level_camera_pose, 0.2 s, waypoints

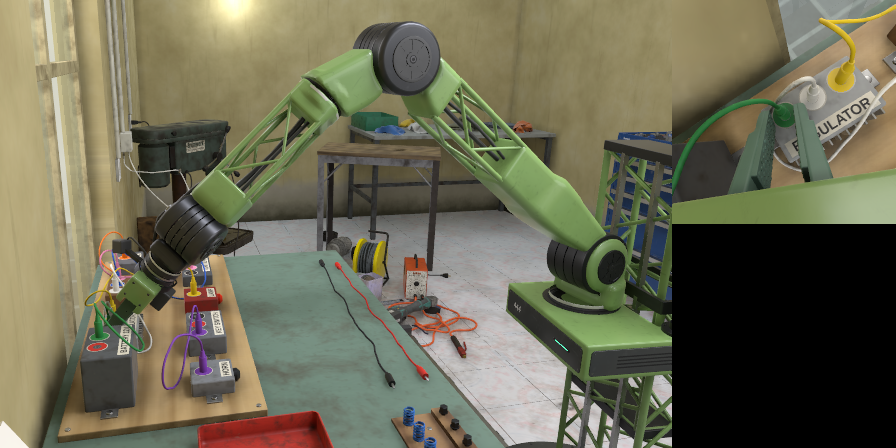R -383 472 979, -63 77 6, 8 0 100, 21. Base. Camera 1374, 1 27 96, 100 -2 0
R404618495437577506508500600021 B500500500

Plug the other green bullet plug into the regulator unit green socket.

R407614495437578505508500600021
